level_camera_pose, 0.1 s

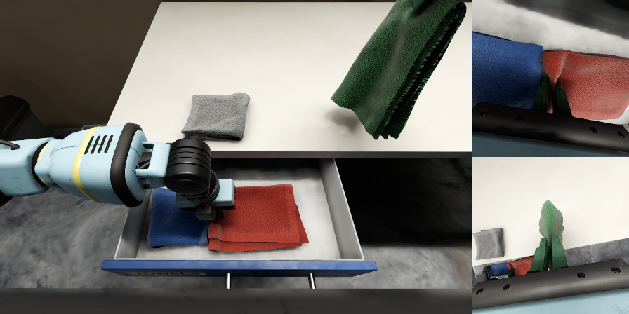R 277 138 366, -1 93 37, 100 0 1, 8. L -44 509 187, 15 99 0, 99 -15 -2, 10. Base. Head 0 56. Camera 1202, 0 83 56, 100 0 0
R569535341499593537600500501008 L489627297515599500599485498010 B500500500 E500500

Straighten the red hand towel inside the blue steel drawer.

R569535341499593537600500501004 L488628297514599500599486499005
